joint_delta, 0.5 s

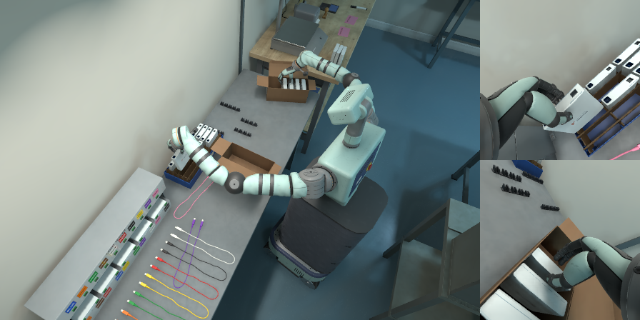R joints 62 70 -44 64 122 -73 -15, 612 -411 110, 0 0 -100, 81 59 -1, 28, tips 13 19 105, 20 60 106, 5 59 105. L joints 73 56 -24 52 91 -102 47, 656 418 202, -13 -15 -98, -97 -19 16, 18, tips 13 -23 104, 20 -54 105, 5 -53 105. Torso joints 237. Base. Camera -84 922 1348, 35 -46 -81, -77 -64 3

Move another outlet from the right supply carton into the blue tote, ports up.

R505479490476488494498489t500502500i500494500m500493501 L454497501534483538502485t501485495i499507498m500508497 B500500500
